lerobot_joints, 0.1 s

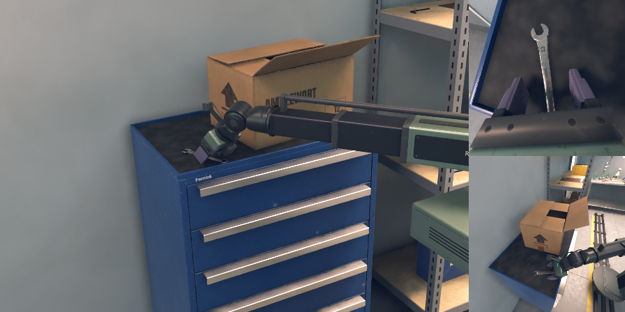R joints -38 151 151 -12 -50 18, 715 478 22, 61 27 -75, 40 -91 0, 66. Torso joints 648. Camera -801 1096 730, 83 -38 -40, -44 -90 -5
{"j1.pos": -37.8, "j2.pos": 151.1, "j3.pos": 151.1, "j4.pos": -12.0, "j5.pos": -50.1, "j6.pos": 18.3, "grip.pos": 70, "t1.pos": 647.9}

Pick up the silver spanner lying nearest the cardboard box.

{"j1.pos": -37.7, "j2.pos": 152.2, "j3.pos": 152.2, "j4.pos": -11.9, "j5.pos": -50.2, "j6.pos": 18.3, "grip.pos": 28, "t1.pos": 647.4}
